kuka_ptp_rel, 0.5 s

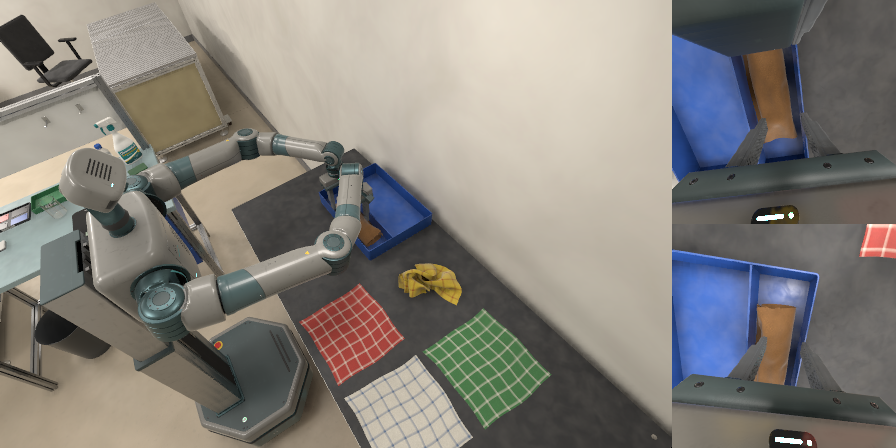R joints 79 8 -85 63 78 -88 -36, 722 -13 90, 1 0 -100, -100 -1 -1, 63. L joints 80 20 -86 71 81 -87 -40, 721 121 90, -1 0 -100, -100 0 1, 63. Torso joints 751. Base. Camera 322 -797 1150, 23 60 -77, 85 -50 -13

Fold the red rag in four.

R: PTP_REL {A1 -0.54, A2 10.21, A3 -1.26, A4 25.62, A5 0.45, A6 -1.47, A7 12.36}
R: GRIP(51.6)
L: PTP_REL {A1 -0.12, A2 5.98, A3 -1.53, A4 23.81, A5 -0.24, A6 -1.72, A7 20.91}
L: GRIP(51.5)
